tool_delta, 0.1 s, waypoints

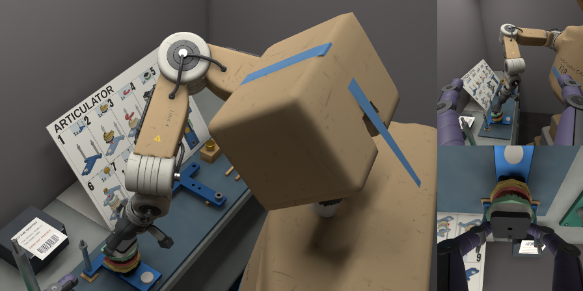R -199 937 712, -38 89 26, -56 0 -83, 43, tips 0 -30 145, 0 29 146. L -243 562 393, 44 7 90, 90 2 -44, 126, tips 0 75 146, 0 -74 147. Base. Camera 1065, 0 68 73, 100 -1 0

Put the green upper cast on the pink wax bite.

R502501503500501500485t500528490i500460483 L500500500500500500500 B500500500
